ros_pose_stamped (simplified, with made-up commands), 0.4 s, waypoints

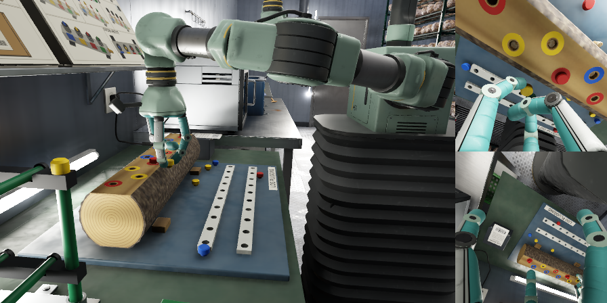R 362 -124 338, 0 0 -100, 0 100 0, 142, tips 0 -82 147, 71 41 147, -71 41 147. L 580 317 138, -3 0 -100, 89 -46 -2, 24, tips 0 -25 111, 16 -8 148, -15 -9 148. Base. Camera 392 957 331, 9 -96 -26, -100 -10 2
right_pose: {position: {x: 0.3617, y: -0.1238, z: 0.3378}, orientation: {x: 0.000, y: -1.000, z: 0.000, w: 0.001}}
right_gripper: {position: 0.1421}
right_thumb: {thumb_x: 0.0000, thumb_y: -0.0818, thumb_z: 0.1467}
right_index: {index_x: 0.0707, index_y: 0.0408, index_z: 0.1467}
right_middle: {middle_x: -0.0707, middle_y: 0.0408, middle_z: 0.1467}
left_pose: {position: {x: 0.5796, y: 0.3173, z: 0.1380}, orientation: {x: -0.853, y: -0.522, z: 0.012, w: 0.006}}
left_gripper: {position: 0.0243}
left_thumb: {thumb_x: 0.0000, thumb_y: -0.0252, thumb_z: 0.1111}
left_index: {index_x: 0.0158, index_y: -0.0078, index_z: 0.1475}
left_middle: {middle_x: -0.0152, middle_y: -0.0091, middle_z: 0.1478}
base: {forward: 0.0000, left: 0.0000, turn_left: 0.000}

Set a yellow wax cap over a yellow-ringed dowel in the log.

right_pose: {position: {x: 0.3617, y: -0.1239, z: 0.3378}, orientation: {x: 0.000, y: -1.000, z: 0.000, w: 0.002}}
left_pose: {position: {x: 0.6241, y: 0.3663, z: 0.1474}, orientation: {x: -0.891, y: -0.453, z: 0.003, w: 0.001}}
left_gripper: {position: 0.0092}
left_thumb: {thumb_x: 0.0000, thumb_y: -0.0251, thumb_z: 0.1107}
left_index: {index_x: 0.0067, index_y: -0.0067, index_z: 0.1440}
left_middle: {middle_x: -0.0053, middle_y: -0.0074, middle_z: 0.1438}
base: {forward: 0.0001, left: 0.0000, turn_left: 0.000}
